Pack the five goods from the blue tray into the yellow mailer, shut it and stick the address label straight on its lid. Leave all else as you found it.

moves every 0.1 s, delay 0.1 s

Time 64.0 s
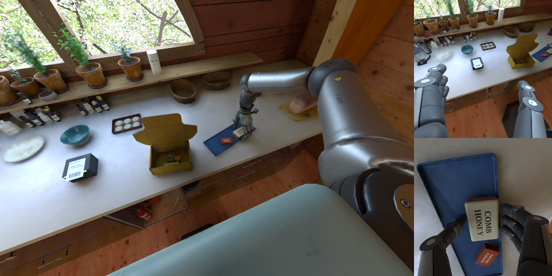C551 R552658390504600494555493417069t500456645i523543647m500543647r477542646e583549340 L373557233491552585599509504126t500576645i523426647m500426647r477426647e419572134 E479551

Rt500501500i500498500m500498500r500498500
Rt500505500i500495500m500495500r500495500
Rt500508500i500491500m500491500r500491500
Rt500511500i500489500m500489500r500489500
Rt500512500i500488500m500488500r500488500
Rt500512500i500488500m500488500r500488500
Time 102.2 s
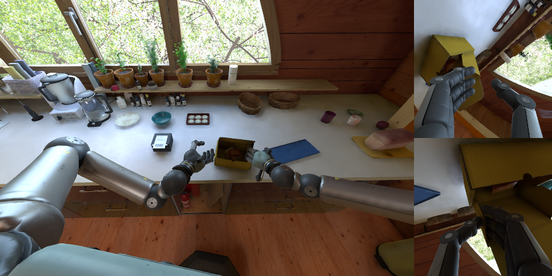C545 R557636365485546587402480494000t500491644i523506646m500506647r477507647e634572267 L498622357540529587451427547029t500524645i523477646m500477647r477477647e400580314 E509545

L502497495513506513500e494523485
L505496495513506513500e496522486
L509495494513506513500e500522487
L521492494512505513500e513527492
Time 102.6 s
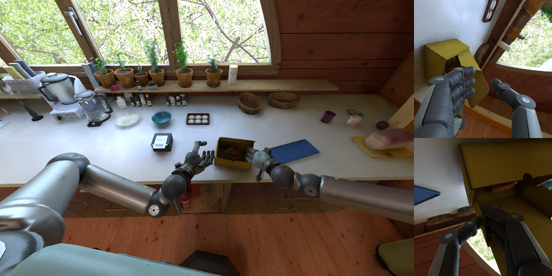C545 R557636365485546587402480494000t500491644i523506646m500506647r477507647e634572267 L500620355543521588471411535029t500524645i523477646m500477647r477477647e398590308 E509545

L534488494511504513500e528533495
L544485495509502510500e542540494
L549483495506500506500e553545489
L550483496503498503500e560546482
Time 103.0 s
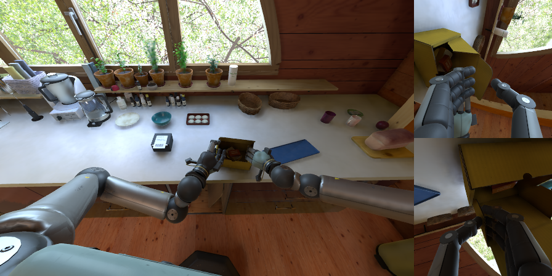C545 R557636365485546587402480494000t500491644i523506646m500506647r477507647e634572267 L516615353544515588487404523029t500524645i523477646m500477647r477477647e409605305 E509545

L547483497501497501500e562541478
L536487498e551524485
L523492498500498500500e534503503
L510495499e517493511
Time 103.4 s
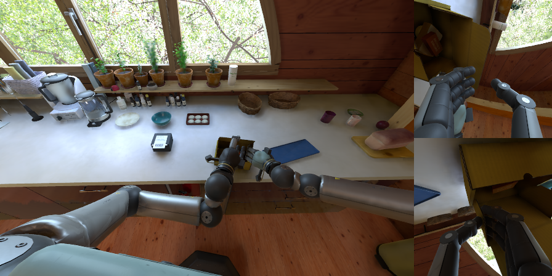C545 R557636365485546587402480494000t500491644i523506646m500507647r477508647e633572267 L534609353541516590489403522029t500524645i523477646m500477647r477477647e433621297 E509545

Ri500496498m500492496r500491496 Le504495507
hold
hold
L499501506503500499500e492501498
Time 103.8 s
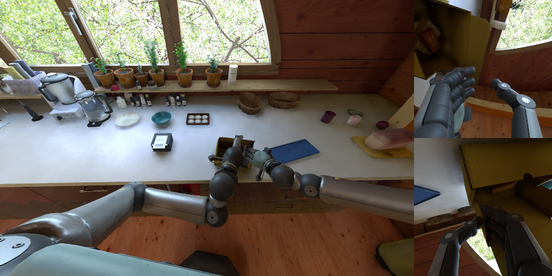C545 R557636365485546587402480494000t500491644i523506646m500506646r477507647e633572267 L536609353540516590488403522029t500524645i523477646m500477647r477477647e438620300 E509545

Rt500517492i500491496m500488494r500487494 L498504514506501498500t500498500i500501500m500503500r500502500e485502495
Rt500526484i500485493m500482490r500481491 L498510520507501498500m500502500r500501500
Rt500528483m500481490 L498514522506501499500t500492498i500504499m500505499r500504499
L500514518504501499500t500498500i500502500m500501500r500502500
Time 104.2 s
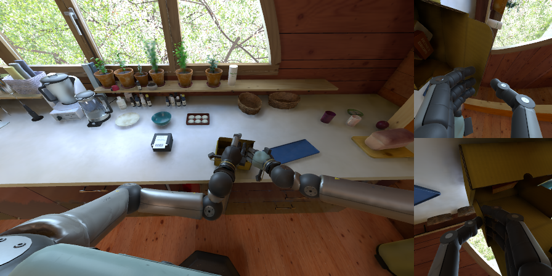C545 R557636365485546587402480494000t500492643i523506646m500506646r477507647e633572267 L535612360541507591487402514026t500523645i523478646m500479647r477478647e434620299 E509545

Rt500521488i500489495m500486493r500486493 L500512511t500495499i500502500m500503499r500503500
Rt500507497i500496498m500495498r500495498 L500506504t500502501m500499500r500500501
Rt500499500i500500499m500501500r500501500 L499501501
Rt500499500i500501500 Lr500499500
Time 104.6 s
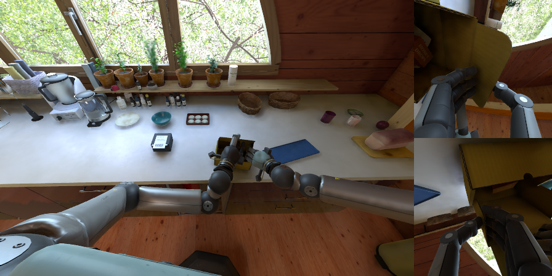C545 R557636365485546587402480494000t500492644i523506646m500507646r477508647e633572267 L536616364541505591486402512021t500520644i523480646m500481646r477480647e431619300 E509545

Rt500499500
Rt500499500i500501500m500501500r500500499
Rt500497500i500503500m500503500r500502500
Rt500492500i500507500m500508499r500508499
Rt500491501i500507501m500507500
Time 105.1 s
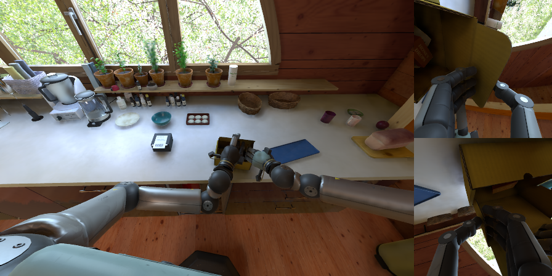C545 R557636365485546587402480494003t500489644i523508646m500509647r477510647e633572267 L536616364541505591486402512024t500521645i523480646m500480646r477480647e431619300 E509545

Rt500490501i500506501
R499498498t500496501r500502501
R500495492t500500501i500502500
R502491484t500499500i500504500m500504500r500503500
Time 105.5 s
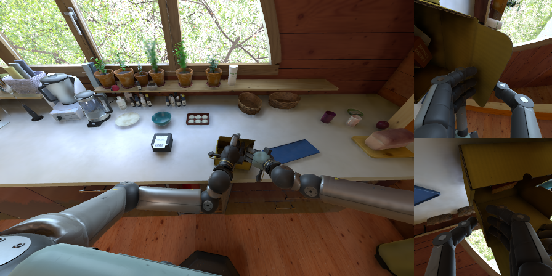C545 R557636364485546587402480494017t500480645i523515647m500515646r477516647e633572267 L536616364541505591486402512024t500522645i523480646m500480646r477480647e431619300 E509545

R506486476t500496500i500507500m500507500r500506500
R512483472499499499500t500492500i500510500m500510500r500509500
R527481477496497497500t500489500i500512500m500511500r500511500
R540482486494495495500t500488500i500512500m500512500r500512500e519469460
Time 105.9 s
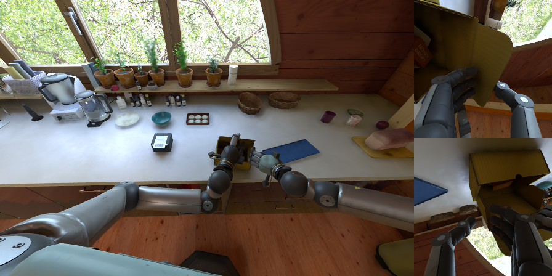C545 R562630354484548586402481493028t500476645i523522647m500523647r477523647e638569258 L536616364541505591486402512024t500522645i523480646m500480646r477480647e431619300 E509545

R540485495493494491500t500487500i500512500m500512500r500512500
R530488502495493486500t500487500i500512500m500512500r500512500
R519490507497492483500t500487500i500512500m500512500r500512500
R511492509498491482500t500487500i500513500m500512500r500512500
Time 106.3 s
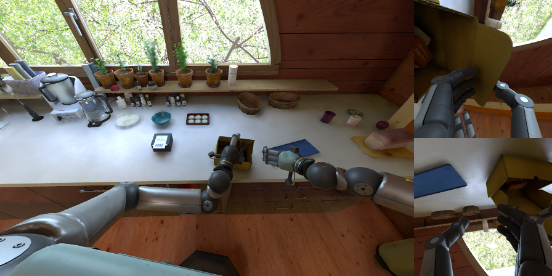C545 R577625353485557581401496484055t500463645i523536647m500536647r477536647e644559246 L536616365541505591486402512024t500522645i523480646m500480646r477480647e431619300 E509545

R508493510499492482500t500487500i500512500m500513500r500513500
R507493510499492483500t500487500i500512500m500513500r500512500
R507493511499492483500t500487500i500512500m500512500r500512500
R507493512499491483500t500487500i500512500m500512500r500512500
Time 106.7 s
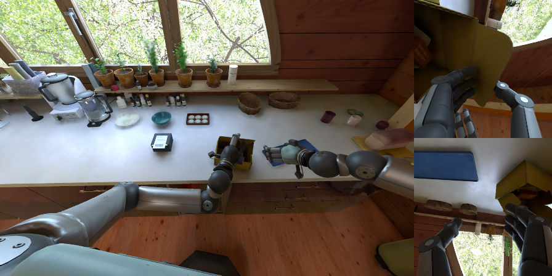C545 R582622357490562578406521472084t500449645i523550647m500551647r477550647e643556249 L536616364541505591486402512024t500522645i523480646m500480646r477480647e431619300 E509545

R505494514499490484500t500487500i500512500m500512500r500512500
R504495517499489485500t500487499i500512499m500512499r500512499
R502495521499488486500t500489500i500512499m500512499r500512499e493490521
R500496524498486487500t500489500i500511500m500511500r500510500
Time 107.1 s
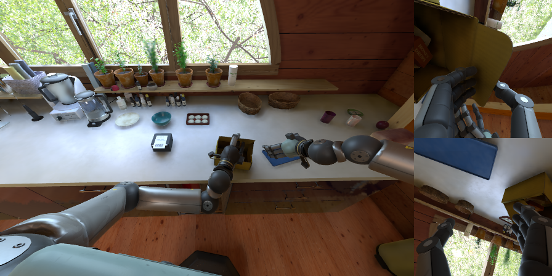C545 R584620364492565576420541457112t500435645i523565647m500565647r477565647e641553255 L536616364541505591486402512024t500522645i523480646m500480646r477480647e431619300 E509545

R499498527497485489500m500507500r500507500
R497499530497485490500t500494499i500503500
R495499532497484492500r500501500
R494499534496483493500
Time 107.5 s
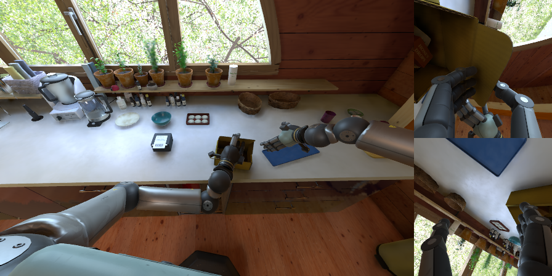C545 R584620377487569571440551439126t500426645i523574647m500574646r477574647e637549265 L536616364541505591486402512024t500522645i523480646m500480646r477480647e431619300 E509545

R494500535495483493500t500499500
R492501535495483493500
R490502536495483494500e466493541
R486503536496484494500e460493542
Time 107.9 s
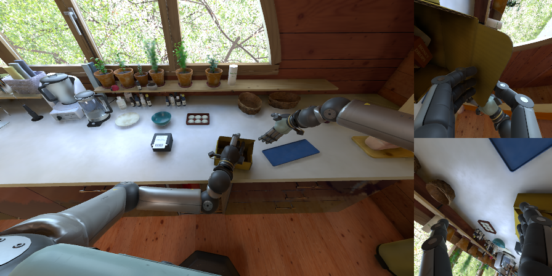C545 R581621393476576560463550422126t500424645i523574646m500574647r477574647e627547279 L536616364541505591486402512024t500522645i523480646m500480646r477480647e431619299 E509545

R475507533496486495500
R463512530497488496500
R454515522498492497500 L499499499
R451518513499497498500 Lt500498500i500501500m500501500r500502500
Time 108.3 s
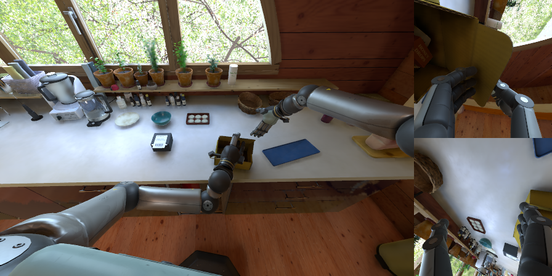C545 R568624407470581550484547413126t500424645i523574646m500574647r477574647e609546297 L536615364541505591486402512024t500522645i523480646m500480646r477480647e431619299 E509545

R450518507 Lt500494500i500504500m500505500r500505500
R453516505 Lt500499500
R465512503 Li500504500r500505500
R477509502 Li500504500m500505500r500505500
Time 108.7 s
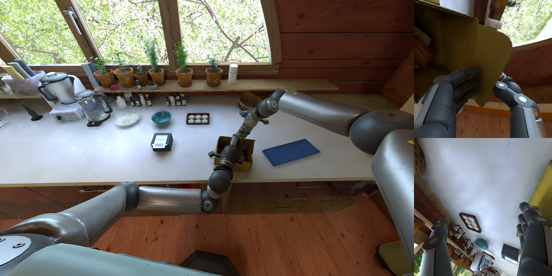C545 R548632411470582549486547413126t500424645i523574646m500574647r477574647e594551305 L536615364541505591486402512019t500520645i523483646m500484646r477484647e431619299 E509545

R489506500 Li500504500m500505500r500505500
R496507498 Li500499500r500505500
R499509497 Lm500505500r500505500
R500510496 Lm500501500r500505500
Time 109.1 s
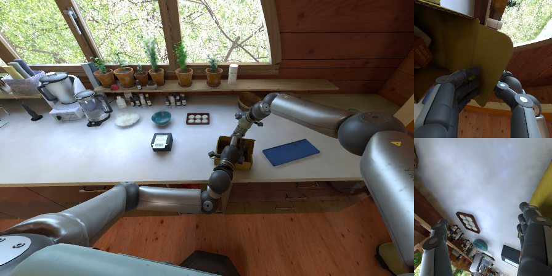C545 R544636411470582549486547413126t500424645i523574646m500574647r477574647e590554307 L536615364541505591486402512016t500522645i523485646m500488647r477489647e431619299 E509545

R500509497 Lm500500499r500505500
R500507497 Lt500497499m500502499r500501499
R499504497 Lt500485494i500507498m500508497r500506497
Lt500473487i500513495m500514494r500513493
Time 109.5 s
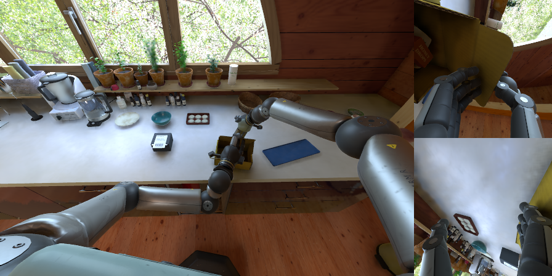C545 R544640410470582549486547413126t500424645i523574646m500574647r477574647e590556307 L536615364541505591486402512015t500522645i523483646m500489646r477491647e431619299 E509545

Lt500467482i500517493m500518492r500518491
Lt500473486m500519492r500520490
Li500512496m500520491r500522489
Rr500502499 Li500512495
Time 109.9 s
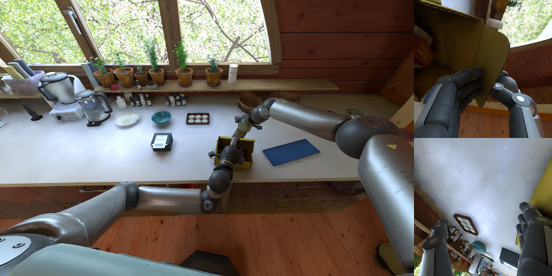C545 R544640410470582549485547413126t500424645i523574646m500574647r477573647e590556307 L536616364542506591487402513002t500511641i523491644m500491646r477492646e431619299 E509545

R499498499 L499497500t500478488m500520490
R499498498 L499496500t500478488r500522489
R499498498r500502499
L500498499
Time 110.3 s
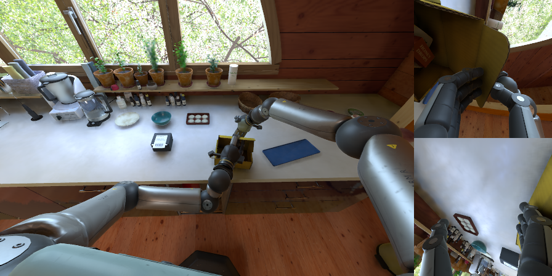C545 R543640410470582549485547413126t500424645i523574646m500574647r477573647e590556307 L536615364541506591487402513002t500511642i523492644m500492646r477493646e431619299 E509545

hold
Rr500503499
L500500498503500499500
R499499498 L499504497505499499500
L498508495508499499500
R499500497 L498513493511500501500i500511495m500520490r500522488
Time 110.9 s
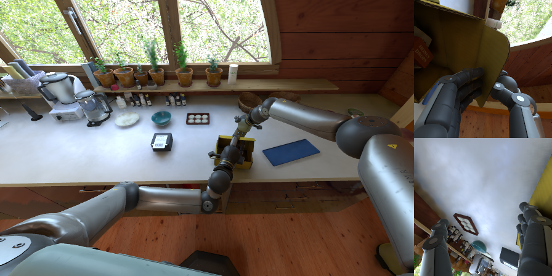C545 R543640410470582549485547413126t500424645i523574646m500574647r477573647e590556307 L536616364541504591487401510001t500512642i523492644m500493646r477493646e431619299 E509545

Rr500503498 L498517494511500505500
Ri500501500 L497520496507500511500
Rr500504498 L497521500502499515500
Rr500505498 L498520505498499517500e498494505
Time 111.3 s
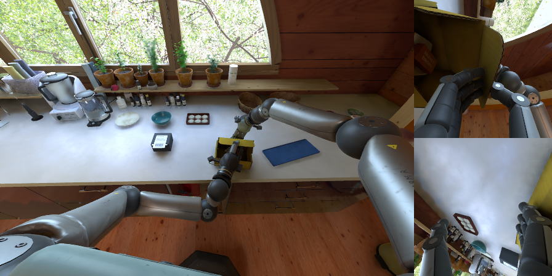C545 R543640410470582549485547413126t500424645i523572647m500573647r477572647e590556307 L535622362542495591495400497000t500511642i523494644m500495645r477496645e431621297 E509545

Ri500502499m500502499 L499516507495500514500t500480491
Ri500502499r500506498 L499510507493500508500
Ri500502499r500506498 L499506505493499504500t500483493i500510495m500517490
Rm500503499 Lt500484494r500521488
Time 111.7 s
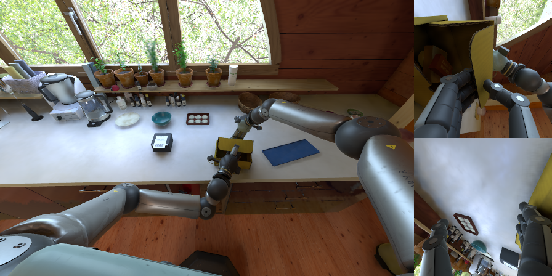C545 R543640410470582549485547413126t500424645i523573647m500573647r477572647e590557307 L535628363542507591514401502000t500508640i523494643m500495645r477495646e431620299 E509545

Ri500503499r500507497 L498504503
hold
Rr500507497 Lm500518489r500522487
Rm500503499r500508497 L498504502498500500500t500487495i500509495m500516491r500519489
L498505502t500494498i500504498m500507497r500508496
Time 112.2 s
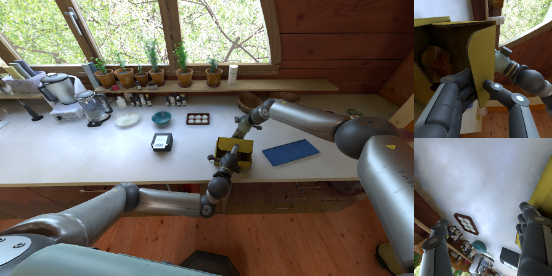C545 R543640410470582550485547413126t500424645i523574647m500573647r477573647e590557307 L535628364541510591515401504000t500508640i523494644m500495645r477495646e431619299 E509545

L498506502497500501500t500501500i500499500m500499500r500499500
Rr500508496 L498507502496499501500
L497507501t500501500i500499500m500499499r500500499
Rr500508496 L496507501497499501500i500499500r500500499
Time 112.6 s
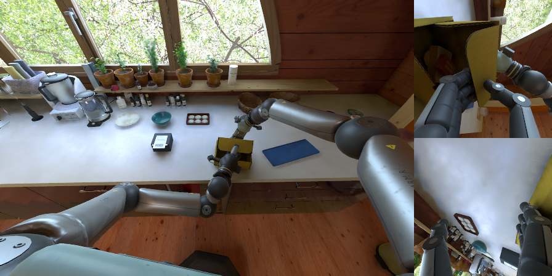C545 R543640410470582550485547413126t500424645i523575647m500574647r477573647e590557307 L535630364540512591515401506000t500510640i523493644m500493646r477492648e431619299 E509545

L496507501496499501500t500501500i500498500m500498499r500499499
R498498496500499500500r500509496 L497507501494499501500t500506502i500492501m500492500r500494499
R497495496 L497507501492499501500t500514503i500487501m500483500r500486498
R496491495500498500500 L497506501491499502500t500521504i500484502m500478500r500478498
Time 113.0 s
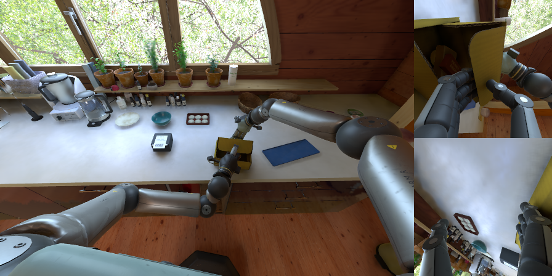C545 R543640410470582550485548413126t500424645i523575646m500574647r477573647e590556307 L534632363540517590516402512009t500516641i523489645m500489646r477489647e430620298 E509545

R495488494499498500500i500499500 L498504500490500502500t500524503i500485502m500483501r500480499
R496488493499498500500r500509496 L499502500490500501500t500521502m500491501r500489501
R496488491 L499501499490500502500t500516501i500494501m500498501r500498501
R498487490m500501500 L500501498490500502500t500509500i500497500
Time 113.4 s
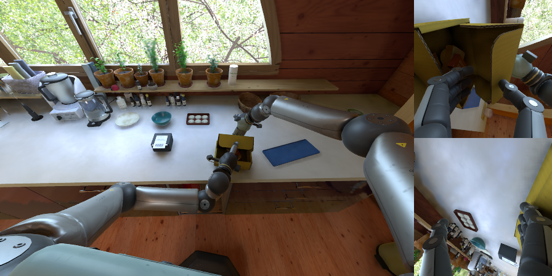C545 R542636408469582549487548413126t500424645i523574646m500575646r477575646e592554306 L534634363539530587517405525053t500541645i523473647m500471647r477469646e429619299 E509545

R498487489 L500501498491500502500t500503500
R499486489r500507497 L499501498491500502500t500498500
R498486488m500500499r500507497 L498501499491500502500t500494500
R498485486r500507497 L498501498490500502500t500492501
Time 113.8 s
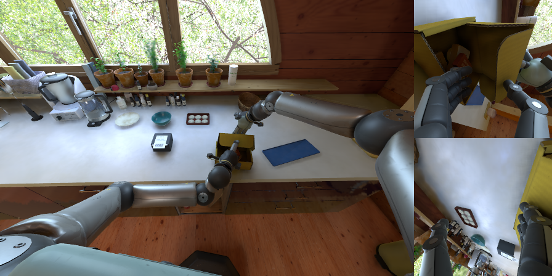C545 R541630405469581549487548413126t500424645i523574646m500574647r477575646e596550304 L534634363538541583519409536059t500548645i523471647m500471647r477471646e427618299 E509545

R497484484 L499500497489500502500t500490501
R497483483 L499500497489500502500t500489500
R497484482 L499501497488500502500t500488500
R498485484i500503499 L498502498489500502500t500488499
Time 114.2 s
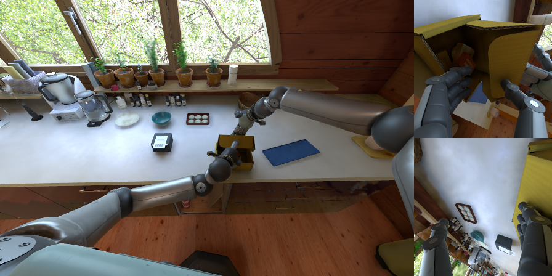C545 R540623399469581549487548413126t500424645i523572647m500573647r477574647e600546302 L534634362538553576521415549053t500542645i523471647m500471647r477471646e427621295 E509545

R499488486e505490496 L498502498491500502500t500489499
R499493490i500504499m500502500 L498502499t500491499
R499496495m500502500r500506497 L498502499497499501500
Ri500504498m500502500 L498501500t500497500
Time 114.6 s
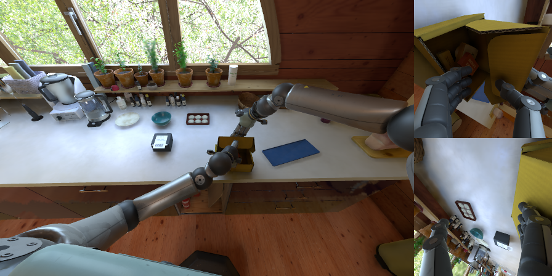C545 R540619395469581549487548413126t500424645i523572647m500574647r477575646e603542300 L533634361537561570523421557042t500531644i523471647m500471647r477471646e433628287 E509545

Ri500504498 Lt500500501
Ri500504498r500504498 Lt500501501
Lt500503501
Ri500505498 Lt500503501
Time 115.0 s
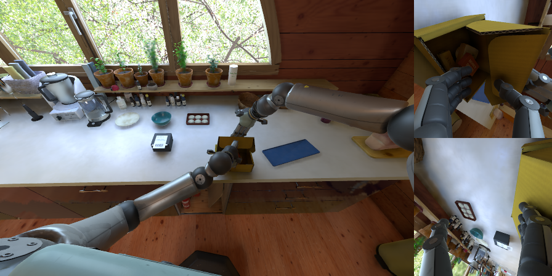C545 R540619395469581549487548413126t500424645i523573647m500574647r477576646e603542300 L533634361537562570523421558041t500530645i523471647m500471647r477471646e433628287 E509545

Rm500501499r500503498 Lt500506500i500499500m500499500r500499500
Rr500503499 L499501499498498501500t500508500i500497500m500497500r500497500
L499501497497496502500i500499500m500499500r500499500
Ri500506498r500503499 L499500497496495503500t500511500i500496500m500496500r500496500
Rr500502499 L499500497495495503500i500498500m500498500r500498500
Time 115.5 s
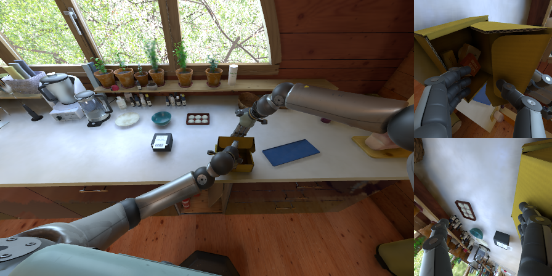C545 R540619395469581549487548413126t500424645i523573647m500574646r477576646e603542300 L533635360533564569522423560047t500534645i523470647m500470647r477470646e434627288 E509545

L499500497495495502500t500513500i500494500m500494500r500495500
Ri500506497 L499499497496496502500i500497500m500497500r500497500
Rr500501500 L499500497497496502500t500514500i500494500m500494500r500494500
L500500498497495502500i500497500m500497500r500496500
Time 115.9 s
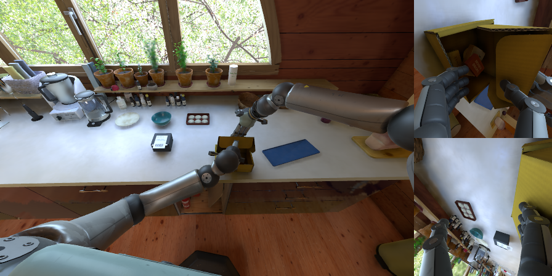C545 R540619395469581549487548413126t500424645i523573647m500574646r477576646e603542300 L533635359527569567521428566059t500542644i523465647m500465647r477466646e437626291 E509545

Ri500507497r500501500 L500500498498495501500t500514500i500494500m500494500r500494500
Rr500501500 L500501498499495501500
Rr500500499 L499501498499495501500t500514499i500494500m500494500r500494500
Rm500501500 L499500498499495501500t500512499i500495500m500495500r500495500
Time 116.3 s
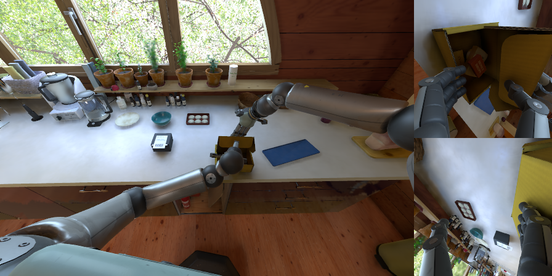C545 R540619395469581549487548413126t500424645i523573647m500574646r477575646e603542300 L533636358521571567517430569073t500550645i523460647m500460647r477460646e438622296 E509545

Ri500508496r500499500 L500501497499495501500t500513499i500494500m500494500r500494500
L500500498499495501500t500510499
L500501498499495501500t500510499i500495500m500495500r500495500
Ri500509496 L500501498500495501500
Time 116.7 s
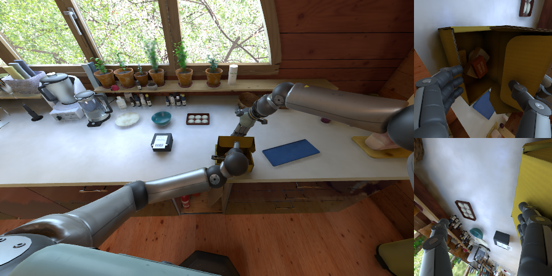C545 R540619395469581549488548413126t500424645i523573647m500574647r477575646e603542300 L534637357515572568513430571086t500558645i523454647m500454647r477454646e439619300 E509545

L501502498501495501500t500509499i500495500m500495500r500495500
L501502498503495500500t500506499i500497500m500497500r500497500
L500503498503495500500t500508499i500494500m500494500r500495500
Ri500509496 L500503499503496500500t500506499i500496500r500496500
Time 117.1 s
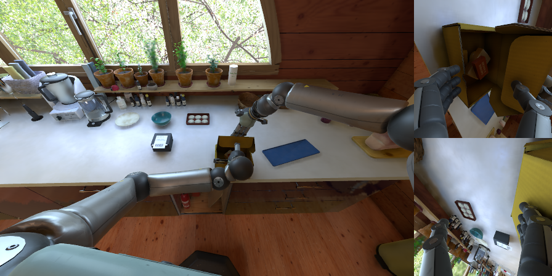C545 R539619395469582549488547413126t500424645i523573647m500574647r477574646e603542300 L534638356510569571509428569096t500563644i523450647m500450647r477450647e440614306 E509545

L500503500506497500500t500504499
L499503502508498500500t500502499
Rm500500499 L499503503508500499500t500501499
Rm500499500 L498503502506500499500
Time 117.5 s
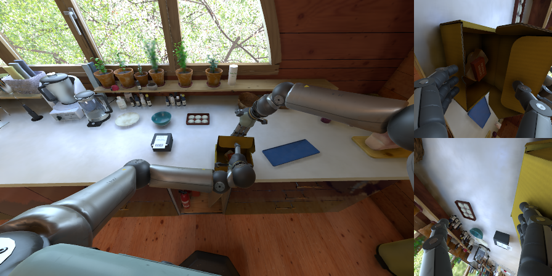C545 R539619395469582549488547413126t500424645i523574647m500574647r477574646e603542300 L535640356508562578506421561102t500565644i523447647m500446647r477447647e441605313 E509545

L498502502504500500500t500500499
L498501501503499500500t500499501
R499501497500499500500 Lt500492502
R498502496499497500500m500501500 L498500500501500500500t500489502i500503500m500502500r500503500
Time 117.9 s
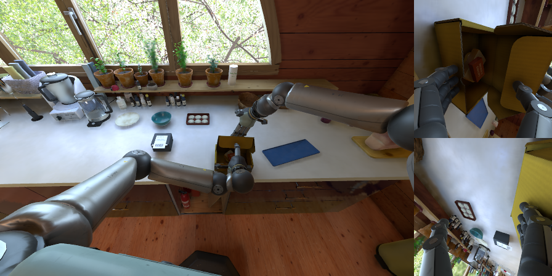C545 R539619395469581549488548413126t500424645i523574647m500573647r477574646e603542300 L535640357508556583505417556102t500565643i523446647m500446647r477447647e442599318 E509545

R497503495499496500500 L498500500501500500500t500487502
R496503495500495500500 L498501500502500500500
R496503494500495500500 Li500504500m500503500r500503500
R496504493499496500500i500509496 L498500500501499500500t500495500
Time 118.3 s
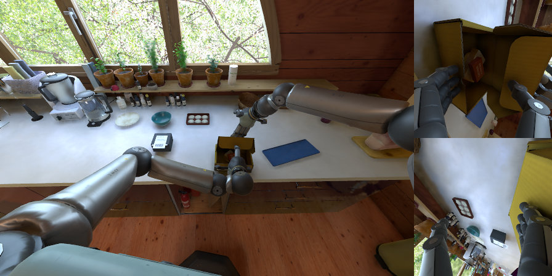C545 R538619394466581547493548413126t500424645i523574647m500573647r477572647e604542299 L535640357509553584505415553091t500555645i523447646m500447647r477449647e442596319 E509545

R497505493499497499500 L498500500501499500500t500496500m500503500r500503500
R497505494499498499500r500504499 L499499500501500500500t500496500i500504500m500503500
R498505494499499500500m500503498r500505498
Ri500511495m500504498r500506498 Lt500496500i500505500m500504500r500504500
